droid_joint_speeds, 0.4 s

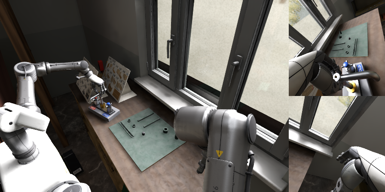R joints 85 109 -45 102 -89 98 -137, 455 -480 1224, 0 1 -100, 88 -48 0, 104, tips 9 -10 133, 25 112 135, 7 113 135, -11 113 131. L joints 106 93 -112 93 139 -55 -55, 591 483 973, -1 3 -100, -54 84 3, 18, tips 16 -33 134, 26 -66 135, 7 -67 135, -12 -47 60. Torso joints 619. Base. Camera 101 -566 1690, 55 61 -57, 71 -70 -5

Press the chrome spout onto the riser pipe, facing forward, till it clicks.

[0.00, 0.00, 0.00, 0.00, 0.00, 0.00, 0.00, 0.00, 0.000, 0.000, 0.000, 0.000, 0.000, 0.000, 0.000, 0.000, 0.000, 0.000, 0.000, 0.000, -0.05, -0.01, 0.00, 0.01, 0.00, 0.05, -0.02, 0.97, 0.000, 0.000, 0.000, 0.000, 0.000, 0.000, 0.000, 0.000, 0.000, 0.000, 0.000, 0.000, 0.000, 0.000, 0.000, 0.000]
